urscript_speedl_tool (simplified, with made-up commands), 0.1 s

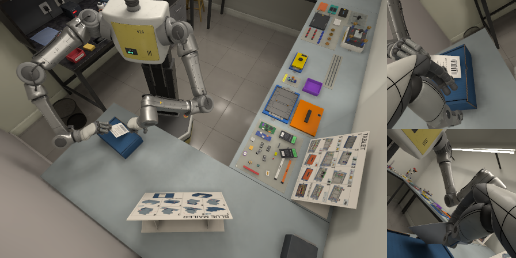R -467 935 518, 65 71 28, 65 -71 27, 0, tips 19 47 123, 20 57 123, 7 49 67, -11 46 60. L -298 932 508, 2 100 0, 97 -2 -25, 38, tips 14 -24 134, 26 -77 136, 7 -77 135, -11 -43 72. Base. Camera 1092, 0 87 49, 100 0 0

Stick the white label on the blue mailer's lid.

right: speedl(in_tool([-0.006, -0.067, 0.003, 0.00, 0.00, 0.00]), a=5)
right: rq_move(255)
right: set_thumb([0.000, 0.000, 0.000])
right: set_index([0.000, 0.000, 0.000])
right: set_middle([0.000, 0.000, 0.000])
right: set_ring([0.000, 0.000, 0.000])
left: speedl(in_tool([-0.001, -0.100, 0.040, 0.04, -0.02, 0.39]), a=5)
left: rq_move(161)
left: set_thumb([0.000, 0.000, 0.000])
left: set_index([0.000, 0.000, 0.000])
left: set_middle([0.000, 0.000, 0.000])
left: set_ring([0.000, 0.000, 0.000])
set_base([0.000, 0.000, 0.00])
